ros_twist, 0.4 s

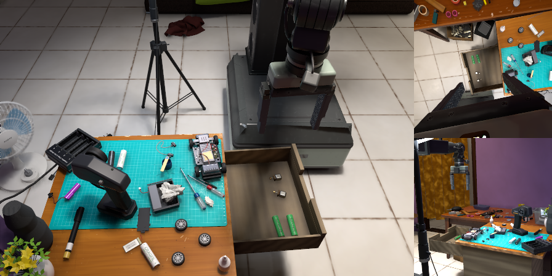R 658 -179 687, 0 1 -100, 10 -100 0, 104. Camera 1148 -353 1176, -68 0 -74, 0 100 0

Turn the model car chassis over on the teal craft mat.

twist: {linear: {x: -0.082, y: -0.227, z: 0.000}, angular: {x: 0.00, y: -0.01, z: 0.10}}
gripper: {position: 0.104}
